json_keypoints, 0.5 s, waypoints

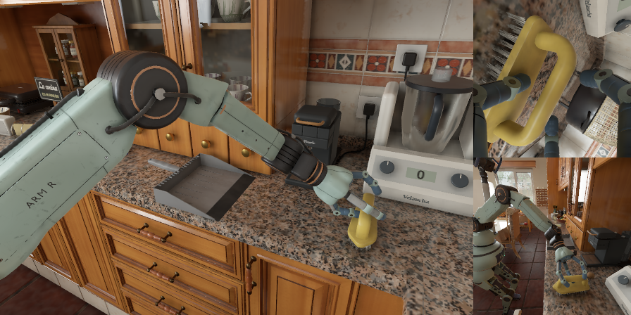R 609 -431 975, 31 -77 -55, -2 -58 81, 65, tips 0 -36 145, 37 21 147, -37 21 147. Camera -37 -436 1418, 77 43 -46, 47 -88 -4
{"arm": {"points": [571.5, -337.8, 1041.1, 610.2, -405.9, 940.8, 608.3, -455.6, 1009.6], "thumb": [0.0, -35.5, 145.1], "index": [37.2, 21.5, 146.7], "middle": [-37.5, 20.9, 146.7]}}

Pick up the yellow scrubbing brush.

{"arm": {"points": [573.2, -357.7, 1070.0, 607.3, -386.6, 948.0, 606.9, -466.5, 1007.5], "thumb": [0.0, -55.7, 146.2], "index": [37.7, 21.6, 146.6], "middle": [-38.2, 21.2, 146.7]}}
